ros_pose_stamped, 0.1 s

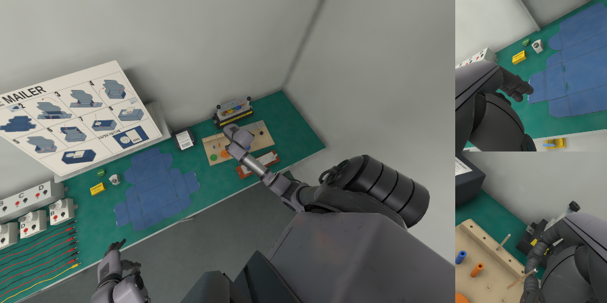R 460 -340 927, 7 -2 -100, 94 -33 7, 0, tips 15 37 108, 21 51 109, 5 44 66, -12 42 59, -27 39 53. L 381 347 1005, 0 0 -100, -100 0 0, 96, tips 15 12 123, 26 -105 124, 5 -106 125, -16 -106 122, -40 -102 103. Base. Camera 197 -42 1728, 24 -27 -93, -74 -67 0
right_pose: {position: {x: 0.4602, y: -0.3396, z: 0.9271}, orientation: {x: 0.816, y: 0.577, z: 0.021, w: 0.029}}
right_gripper: {position: 0.0000}
right_thumb: {thumb_x: 0.0154, thumb_y: 0.0371, thumb_z: 0.1082}
right_index: {index_x: 0.0212, index_y: 0.0512, index_z: 0.1094}
right_middle: {middle_x: 0.0050, middle_y: 0.0443, middle_z: 0.0660}
right_ring: {ring_x: -0.0116, ring_y: 0.0418, ring_z: 0.0590}
right_little: {little_x: -0.0275, little_y: 0.0391, little_z: 0.0534}
left_pose: {position: {x: 0.3814, y: 0.3473, z: 1.0050}, orientation: {x: 0.707, y: -0.707, z: 0.000, w: 0.001}}
left_gripper: {position: 0.0960}
left_thumb: {thumb_x: 0.0150, thumb_y: 0.0120, thumb_z: 0.1231}
left_index: {index_x: 0.0259, index_y: -0.1054, index_z: 0.1244}
left_middle: {middle_x: 0.0050, middle_y: -0.1062, middle_z: 0.1253}
left_ring: {ring_x: -0.0161, ring_y: -0.1063, ring_z: 0.1217}
left_little: {little_x: -0.0397, little_y: -0.1020, little_z: 0.1032}
base: {forward: 0.0000, left: 0.0000, turn_left: 0.000}

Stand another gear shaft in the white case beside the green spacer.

right_pose: {position: {x: 0.4090, y: -0.3561, z: 0.9371}, orientation: {x: 0.821, y: 0.570, z: 0.021, w: 0.029}}
right_gripper: {position: 0.0001}
right_thumb: {thumb_x: 0.0164, thumb_y: 0.0419, thumb_z: 0.1061}
right_index: {index_x: 0.0213, index_y: 0.0475, index_z: 0.1072}
right_middle: {middle_x: 0.0050, middle_y: 0.0443, middle_z: 0.0640}
right_ring: {ring_x: -0.0116, ring_y: 0.0428, ring_z: 0.0570}
right_little: {little_x: -0.0275, little_y: 0.0402, little_z: 0.0514}
left_pose: {position: {x: 0.3813, y: 0.3473, z: 1.0049}, orientation: {x: 0.707, y: -0.707, z: 0.000, w: 0.000}}
